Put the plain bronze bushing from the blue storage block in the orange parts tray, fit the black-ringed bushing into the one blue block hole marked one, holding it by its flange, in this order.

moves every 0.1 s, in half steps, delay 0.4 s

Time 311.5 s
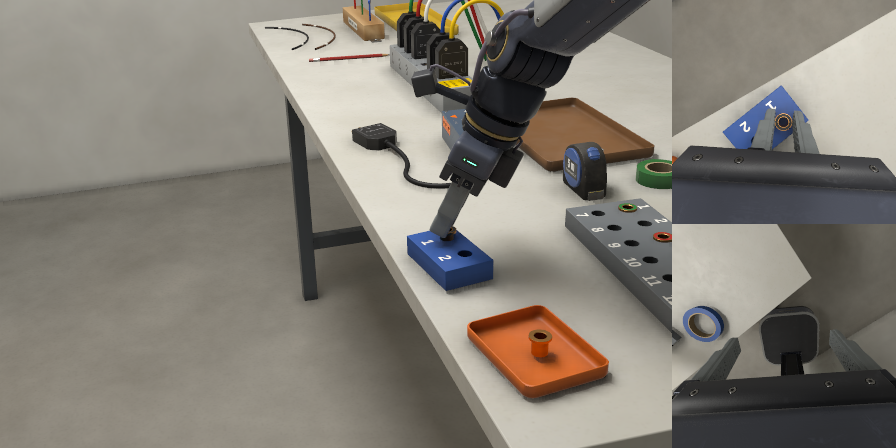C525 R693553426500600500594500465110e719474355 L526608479462591515537500593021e578506416

hold
hold
L501500497500500500510
L501498497500500500511
hold
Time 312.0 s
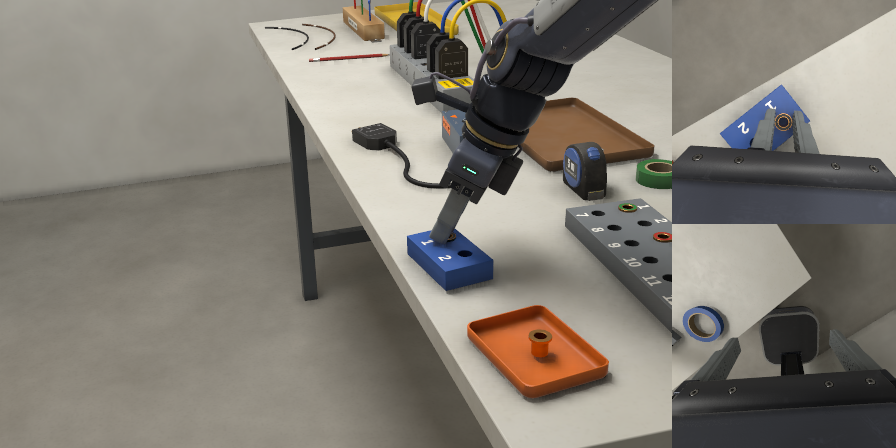C525 R694553426500600500594500465110e719474355 L526610479462591515537500593021e578507416

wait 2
L501496497
L502488499
L503474498502500499517
L507450496
L510430494500500500534
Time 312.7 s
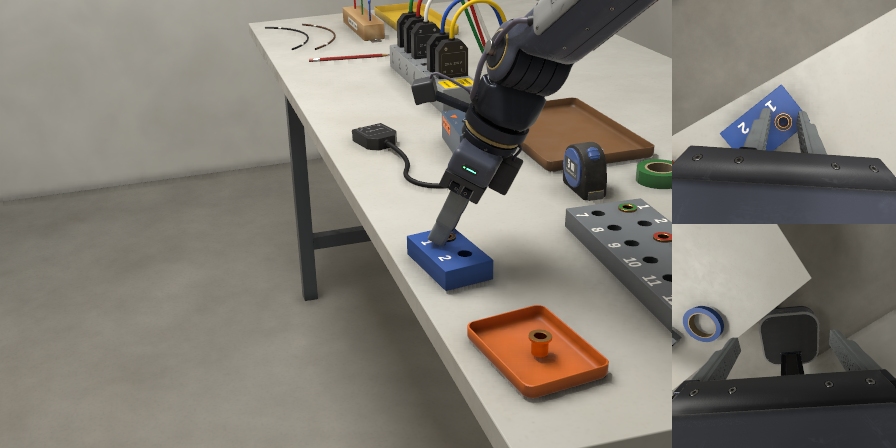C525 R693553426500600500594500465110e719474355 L526610479462591515537500593032e578507416

L514422492
L515424491500500500527
L514442492
L509462495
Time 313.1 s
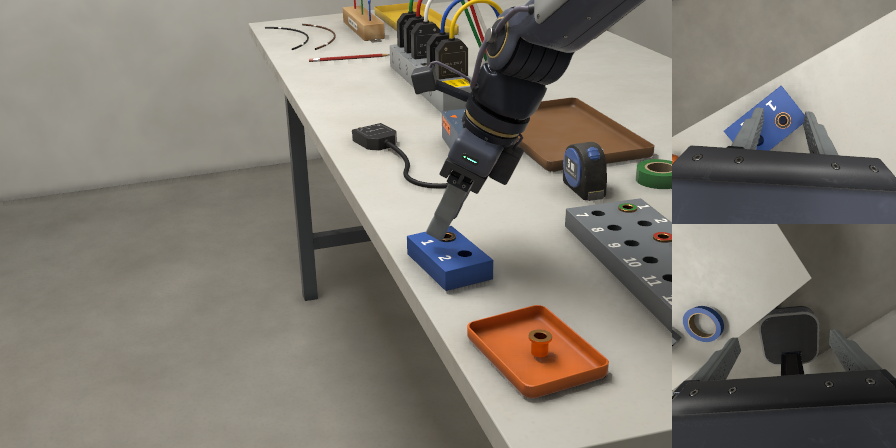C525 R693553426500600500594500465110e719474355 L527603479463591516537499593056e579501413

L505482497
L502492499
hold
hold
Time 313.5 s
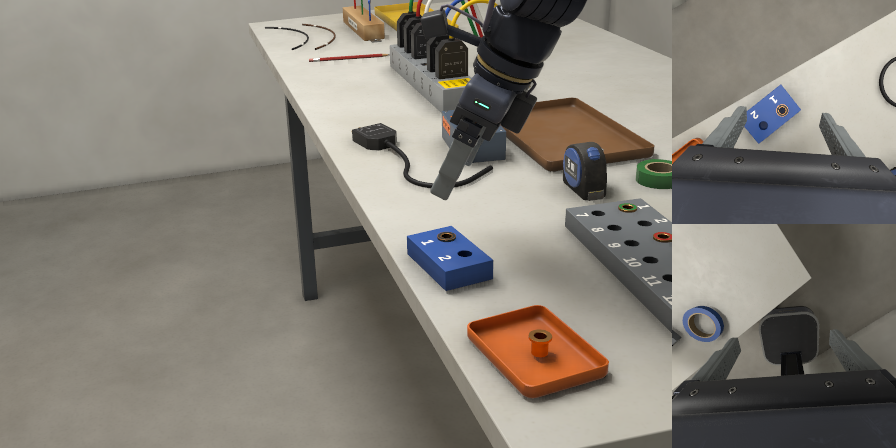C525 R694553426500600500594500465110e719474355 L529590478463591516538499593090e581495409

hold
hold
hold
hold
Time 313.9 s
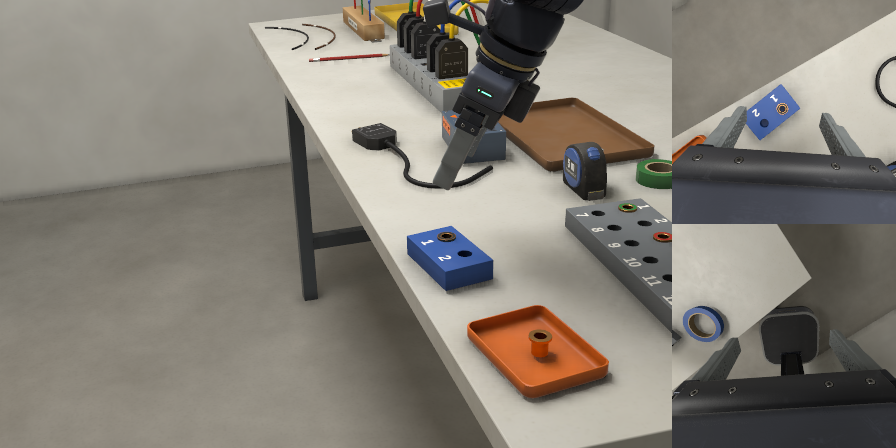C525 R693553426500600500594500465110e719474355 L529589478463591516537500593090e581494408

hold
hold
hold
hold
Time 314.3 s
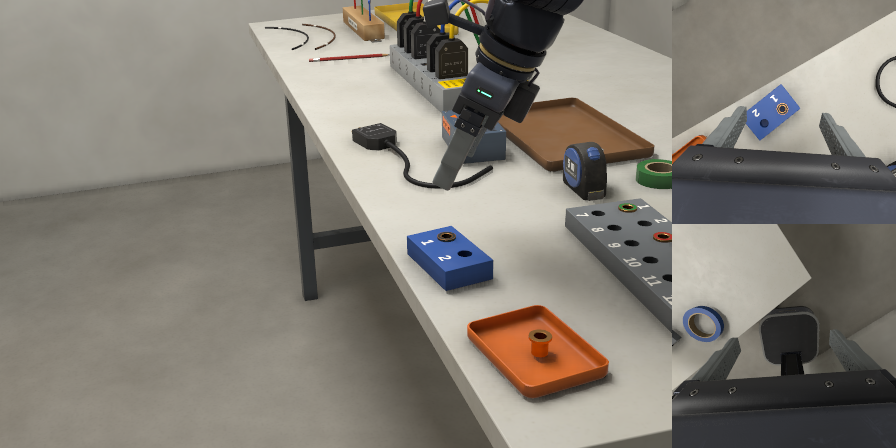C525 R694553426500600500594500465110e719474355 L529589478463591516537500593090e581494408

hold
hold
hold
hold
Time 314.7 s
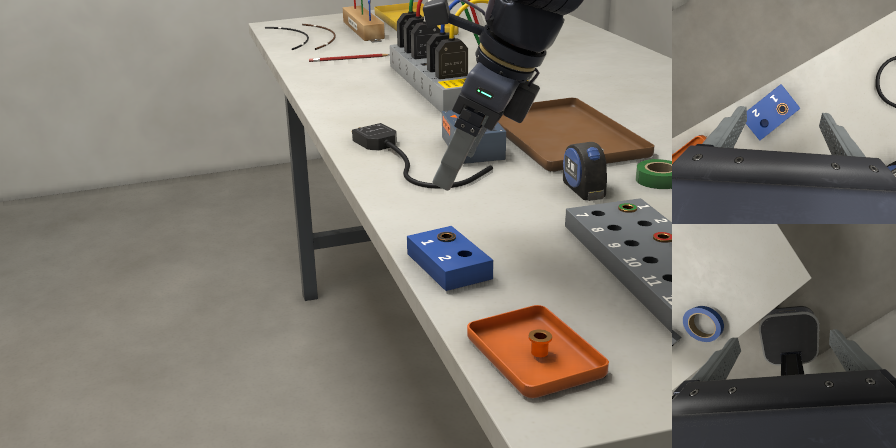C525 R694553426500600500594500465110e719474355 L529589478463591516537500593090e581494408

done
